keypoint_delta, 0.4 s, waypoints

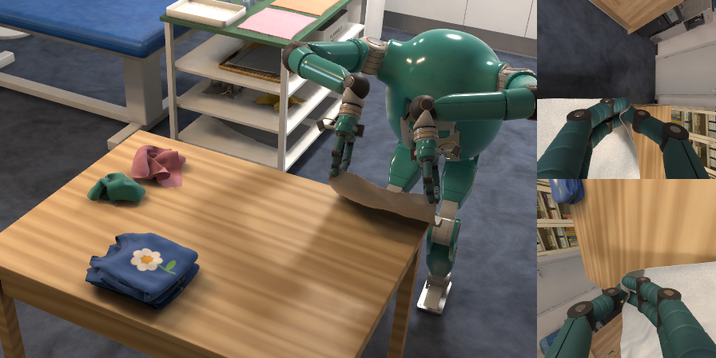R 202 1048 1641, -22 70 -67, 32 71 63, 0, tips 0 -5 146, 12 2 146, -12 4 147. L 428 1049 1529, 4 66 -75, -33 -70 -64, 0, tips 0 3 142, 12 -4 144, -12 -7 145. Base. Camera 1978, 1 55 84, 100 -2 0

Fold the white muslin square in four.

R492506488501499500501499500t500516491i500487494m500488494 L493507488t500491495i500507497m500509495 B500500500
